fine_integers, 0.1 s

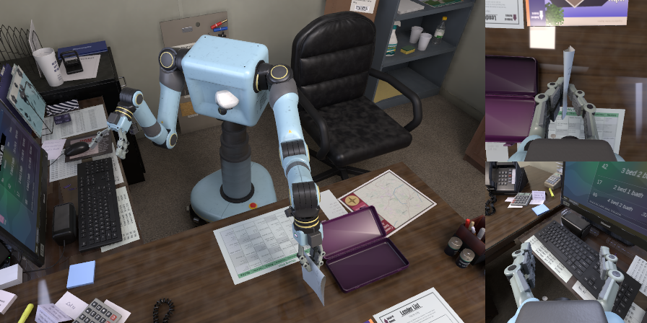R 564 -240 165, 87 0 -50, 0 -100 1, 104. L 685 558 107, 24 24 -94, 71 -70 0, 2. Camera 1236 616 999, -67 -31 -68, -40 92 -2
56377,-23974,16503,27134,57,15748,10400,68515,55766,10711,-27374,-11450,-4765,207

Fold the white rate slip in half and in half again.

56377,-23982,16496,27133,56,15747,10400,68566,55770,10693,-27079,-12483,-5023,159
